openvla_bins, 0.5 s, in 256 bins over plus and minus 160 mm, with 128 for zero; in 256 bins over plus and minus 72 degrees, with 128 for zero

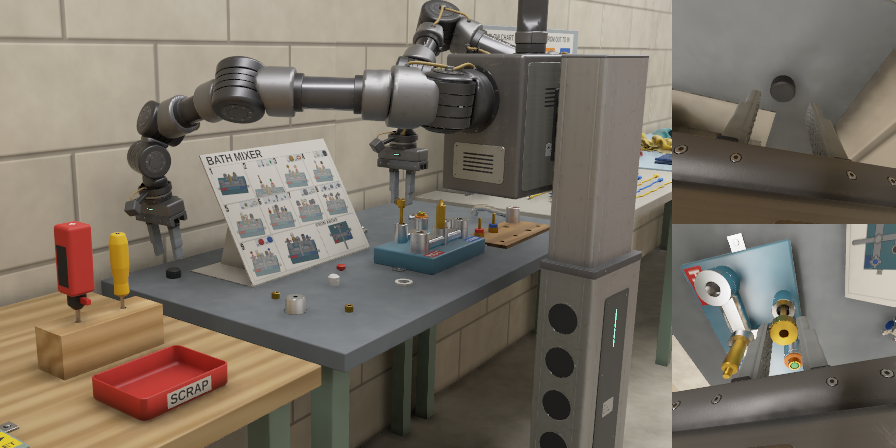R 154 -59 1806, 0 97 22, -81 -14 57, 28. L -361 59 1655, 11 92 37, -81 -13 57, 50. Base. Camera 1304, 1 -98 -22

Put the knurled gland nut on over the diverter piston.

128 137 130 128 128 128 44 128 128 128 128 128 128 116 128 128 128
